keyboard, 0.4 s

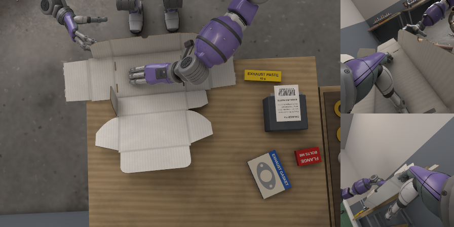R -242 1239 407, 99 3 -15, -12 -46 -88, 96, tips 15 -12 123, 21 106 124, 4 106 125, -12 107 121. L -56 1257 272, -7 99 15, 99 5 9, 96, tips 15 36 105, 21 -129 107, 4 -127 110, -13 -131 104. Base. Camera 2057, -1 99 10, 100 1 0

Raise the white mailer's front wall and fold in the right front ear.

R> d17 r19 s39 q6 j3 middle 1 1 0 L> middle -1 -3 0
